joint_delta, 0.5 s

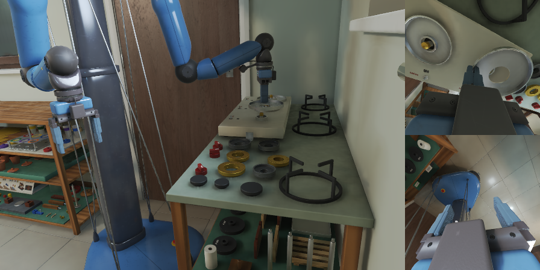R joints 2 -36 141 0 -105 -2, 215 -220 129, 0 0 -100, 0 -100 0, 94. L joints 52 4 107 1 -112 -9, 313 507 123, 0 -1 -100, 68 -74 1, 3. Torso joints 738. Base. Camera 1010 -464 384, -71 63 -32, 68 73 -7

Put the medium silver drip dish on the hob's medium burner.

R500499500500501500500 L552475519501507389497 B500500500
